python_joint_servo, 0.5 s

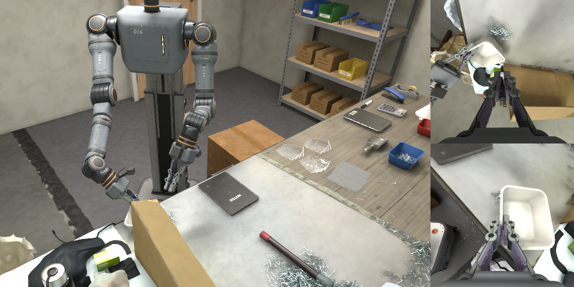R joints 40 -11 32 44 -65 75, 601 65 41, 11 75 -66, 99 0 16, 2. L joints 19 4 96 21 -84 -27, 616 173 172, 49 -29 -82, 50 87 0, 7. Torso joints 753. Camera 1468 377 930, -83 -6 -56, -9 100 3
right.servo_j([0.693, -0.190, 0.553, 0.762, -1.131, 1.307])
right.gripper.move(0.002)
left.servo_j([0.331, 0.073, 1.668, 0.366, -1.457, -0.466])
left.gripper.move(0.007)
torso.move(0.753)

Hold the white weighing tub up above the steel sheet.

right.servo_j([0.681, -0.238, 0.707, 0.682, -1.300, 1.356])
right.gripper.move(0.000)
left.servo_j([0.332, 0.074, 1.665, 0.366, -1.457, -0.467])
left.gripper.move(0.000)
